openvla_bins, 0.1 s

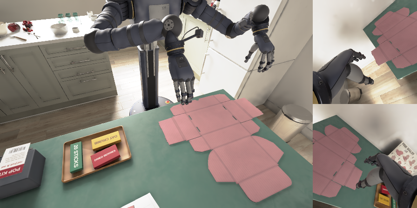R 99 -50 560, 0 69 73, 35 68 -64, 80, tips 15 4 127, 21 96 127, 4 102 125, -12 102 122, -28 100 105. L 486 -201 741, -3 69 72, -35 -68 64, 80, tips 15 -4 127, 21 -96 127, 4 -102 126, -12 -102 122, -28 -101 104. Base. Camera 1419, 0 -72 -70

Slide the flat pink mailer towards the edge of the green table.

125 145 135 128 128 128 236 128 117 127 129 131 127 128 129 128 128 128 128 128 128 128 128 146 126 128 128 128 235 128 139 126 128 124 127 128 126 128 128 128 128 128 128 128 128 128 128
